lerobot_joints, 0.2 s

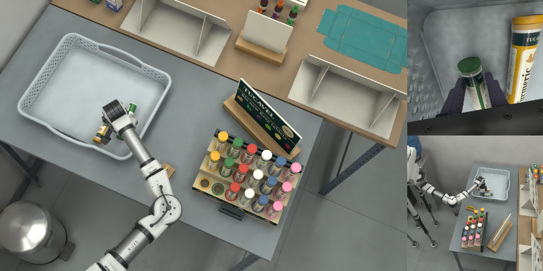R joints 37 80 -83 84 -107 91 -130, 853 42 879, 14 -1 -99, 8 100 0, 35. Torso joints 646. Base. Camera 244 -262 2494, 37 1 -93, 19 -98 7
{"j1.pos": 37.1, "j2.pos": 80.3, "j3.pos": -82.9, "j4.pos": 83.6, "j5.pos": -106.7, "j6.pos": 90.6, "j7.pos": -130.4, "grip.pos": 32, "t1.pos": 645.5, "forward.pos": 0.0, "left.pos": 0.0, "turn_left.pos": 0.0}

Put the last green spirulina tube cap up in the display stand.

{"j1.pos": 37.1, "j2.pos": 80.3, "j3.pos": -82.9, "j4.pos": 83.6, "j5.pos": -106.7, "j6.pos": 90.6, "j7.pos": -130.4, "grip.pos": 0, "t1.pos": 645.5, "forward.pos": 0.1, "left.pos": 0.0, "turn_left.pos": 0.0}
